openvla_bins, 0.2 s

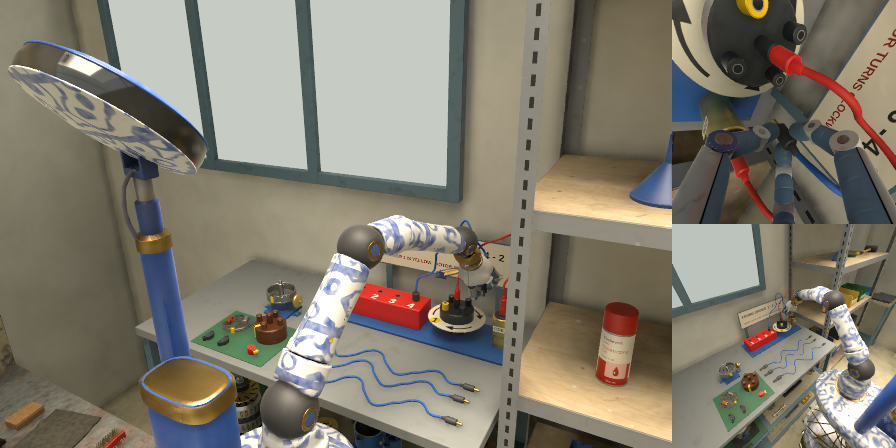R 406 174 1490, 41 52 75, 44 -83 34, 13, tips 0 -14 146, 13 7 146, -12 7 146. Base. Camera 879, -5 -93 -36

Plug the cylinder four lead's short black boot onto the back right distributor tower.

123 124 136 128 128 127 0 128 128 128 128 128 128 128 128 128 128 128 128
